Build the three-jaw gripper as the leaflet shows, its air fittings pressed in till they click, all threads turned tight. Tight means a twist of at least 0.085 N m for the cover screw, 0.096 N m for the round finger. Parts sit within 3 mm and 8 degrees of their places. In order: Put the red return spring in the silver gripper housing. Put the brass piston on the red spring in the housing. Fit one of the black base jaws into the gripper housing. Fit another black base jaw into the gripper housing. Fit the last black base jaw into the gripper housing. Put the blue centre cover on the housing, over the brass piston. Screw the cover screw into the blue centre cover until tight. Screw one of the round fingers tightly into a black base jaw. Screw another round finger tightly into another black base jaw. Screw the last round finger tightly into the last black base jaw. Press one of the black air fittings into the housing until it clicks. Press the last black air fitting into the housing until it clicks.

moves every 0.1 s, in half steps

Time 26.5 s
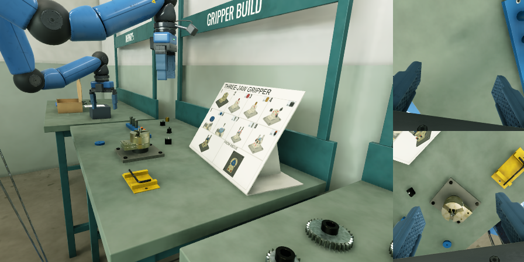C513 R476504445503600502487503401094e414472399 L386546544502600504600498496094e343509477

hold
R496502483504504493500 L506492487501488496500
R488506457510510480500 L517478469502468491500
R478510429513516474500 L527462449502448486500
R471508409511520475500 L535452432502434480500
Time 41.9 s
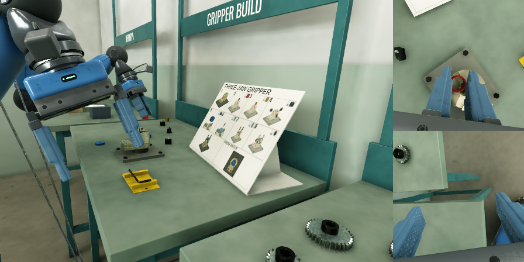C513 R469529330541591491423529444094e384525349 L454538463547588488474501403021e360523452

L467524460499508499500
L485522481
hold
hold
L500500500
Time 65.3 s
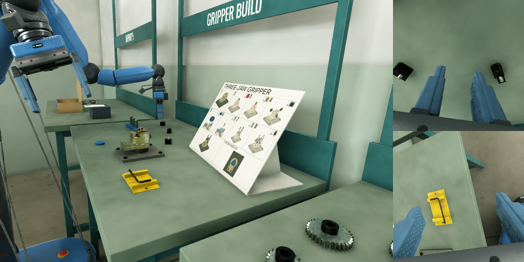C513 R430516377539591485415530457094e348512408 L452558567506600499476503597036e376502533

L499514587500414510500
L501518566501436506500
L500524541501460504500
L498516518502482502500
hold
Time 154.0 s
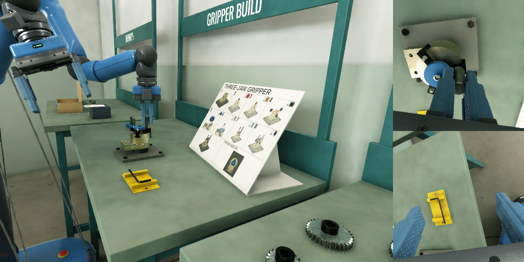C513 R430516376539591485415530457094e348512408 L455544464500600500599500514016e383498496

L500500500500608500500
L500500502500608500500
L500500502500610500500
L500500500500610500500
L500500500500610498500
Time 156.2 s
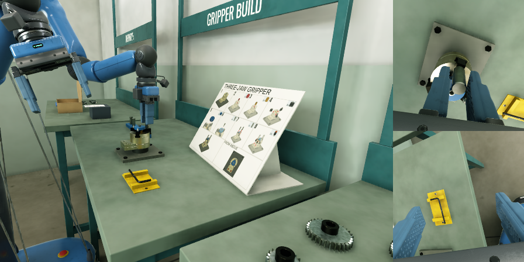C513 R430516376539591485415530457094e348512408 L455544464500600500573500431025e383498496

L500498500500390500500
L500500500500392500500
L500500500500392500500
L500498500500390500500
L500498500500390500500
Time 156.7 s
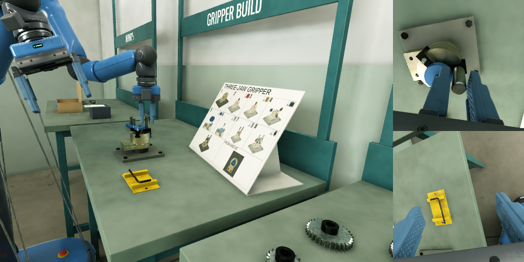C513 R430516377539591485415530457094e348512408 L455544464500600500596500528025e383498496

L500500500500392500500
L500500500500392500500
L500498500500390500500
L500498500500390500500
L500498500500390500500
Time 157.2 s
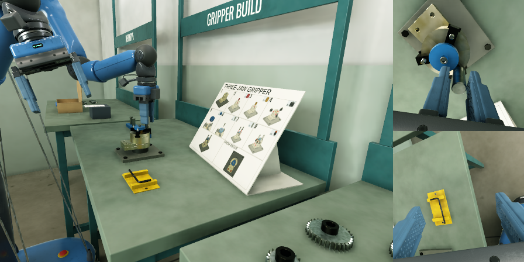C513 R430516377539591485415530457094e348512408 L455544464500600500524500597025e383498496

L500500500500390500500
L500500502500392500500
L500498502500392500500
L500498500500390500500
L500500500500390500500
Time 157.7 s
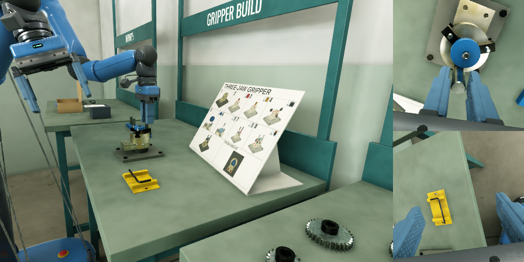C513 R430516377539591485415530457094e348512408 L455544465500600500429500570025e383498496

L500500500500390500500
L500498500500390498500
L500498500500392498500
L498500500498392500500
L498500500498398500475
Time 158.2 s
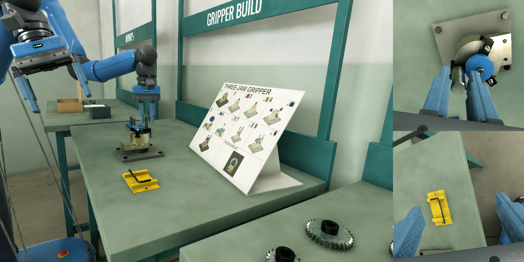C513 R430516376539591485415530457094e348512408 L455544464500600500403500474025e383498496

L500498502500434500500
L500498500500474500500
L500500500500494500500
hold
hold
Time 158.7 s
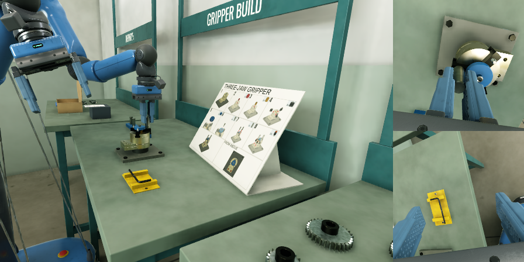C513 R430516376539591485415530457094e348512408 L455544465500600500416500446016e383498496

hold
hold
L500500500500546500500
L500500500500592500500
L500500500500608500500
L500500500500610500500
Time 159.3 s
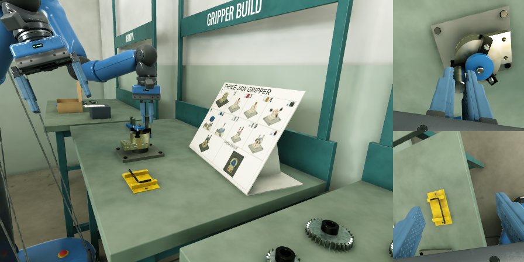C513 R430516377539591485415530457094e348512408 L455544465500600500400500498016e383498496

L500500500500610500500
L500500500500608500500
L500500500500608500500
L500500500500610500500
L500500500500610500500
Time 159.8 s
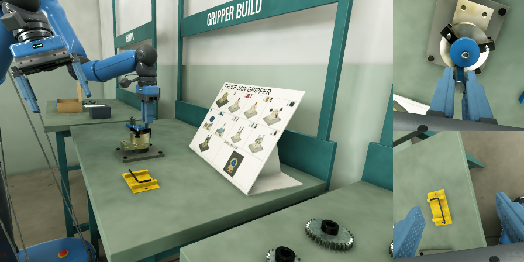C513 R430516376539591485415530457094e348512408 L455544465500600500448500585016e383498496

L500500500500610500500
L500500500500610500500
L500500500500610500500
L500500500500608500500
L500500500500608500500
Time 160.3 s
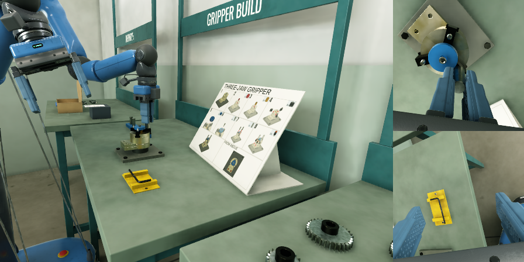C513 R430516376539591485415530457094e348512408 L456544464500600500548500588016e383498496

L500500500500610500500
L500500500500610500500
L500500500500610500500
L498500500500610500500
L498500500500610500500
